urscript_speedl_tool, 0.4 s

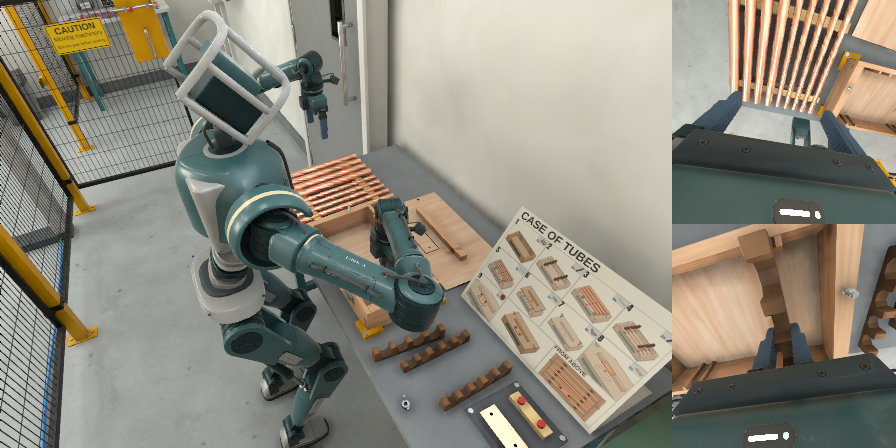R 70 842 758, -4 100 -1, 42 0 -91, 20. L -114 642 1225, 0 100 3, 41 3 -91, 110. Base. Camera 941, -5 66 75, 100 8 0

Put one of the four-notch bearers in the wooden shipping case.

speedl(in_tool([-0.002, 0.000, 0.029, 0.00, 0.11, 0.00]), a=5) # right
rq_move(233) # right
speedl(in_tool([0.000, 0.000, 0.000, 0.00, 0.00, 0.00]), a=5) # left
rq_move(0) # left
set_base([0.000, 0.000, 0.000])
